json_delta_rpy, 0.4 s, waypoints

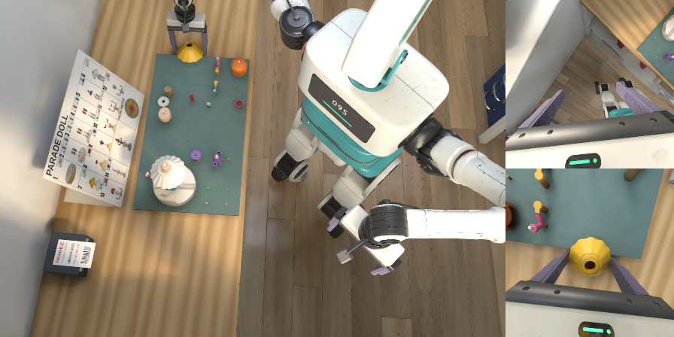R 144 -643 16, 10 8 -99, 69 -73 1, 101. L 357 258 403, 0 0 -100, 0 -100 0, 128. Base. Camera 663 206 1436, -24 -23 -94, -73 69 2

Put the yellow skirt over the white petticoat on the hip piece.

{"right": {"position": {"x": 4.0, "y": 3.5, "z": 16.8}, "rotation": {"roll": 0.4, "pitch": 0.1, "yaw": 0.2}, "grip": 0.75}, "base": {"forward": -0.1, "left": 0.0, "turn_left": 0.0}}
